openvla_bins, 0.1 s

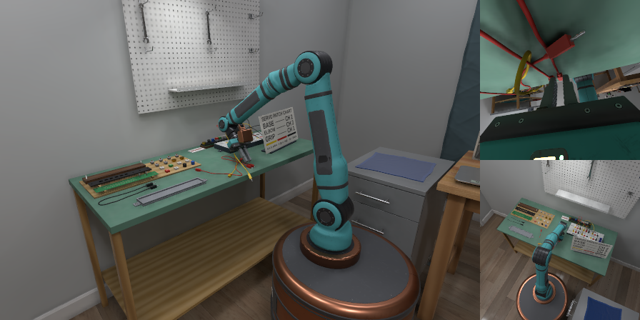R 37 -3 1397, 45 84 -31, 80 -22 56, 13. Base. Camera 1252, -2 -94 -34

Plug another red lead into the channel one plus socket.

128 130 129 128 128 128 30 128 128 128
